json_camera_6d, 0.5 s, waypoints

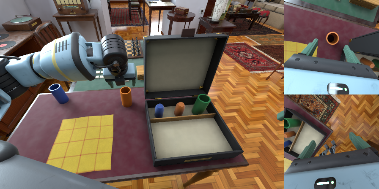R 422 80 300, 10 59 80, 82 40 -40, 110. L -86 -46 543, -3 37 93, 99 -8 6, 84. Base. Head 15 46. Camera 1326, 0 -69 -72
{"right": {"position": [0.422, 0.080, 0.300], "rotation": [0.557, -0.700, 0.447, 0.824, 0.398, -0.403], "gripper": 0.110}, "left": {"position": [-0.086, -0.046, 0.543], "rotation": [-0.096, -0.927, 0.361, 0.995, -0.079, 0.062], "gripper": 0.084}, "base": [0.000, 0.000, 0.000], "head": [0.260, 0.802]}

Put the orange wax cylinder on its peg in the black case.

{"right": {"position": [0.422, 0.080, 0.300], "rotation": [0.557, -0.700, 0.447, 0.824, 0.398, -0.403], "gripper": 0.110}, "left": {"position": [-0.085, -0.011, 0.628], "rotation": [-0.097, -0.927, 0.362, 0.995, -0.080, 0.063], "gripper": 0.084}, "base": [0.000, 0.000, 0.000], "head": [0.259, 0.802]}
